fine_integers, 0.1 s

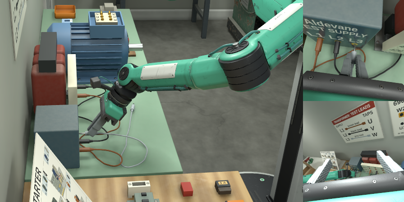R 506 -176 545, 83 51 -23, 44 -85 -31, 110. L 724 167 54, 57 -6 -82, -10 -99 0, 11. Camera 876 1427 871, -22 -84 -49, -97 22 5
50630,-17647,54468,-21032,-2446,-15271,11000,72394,16664,5429,29653,-1517,9368,1131

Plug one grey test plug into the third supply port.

50620,-17633,54474,-21024,-2453,-15283,11000,73036,16644,5432,29655,-1514,9382,20
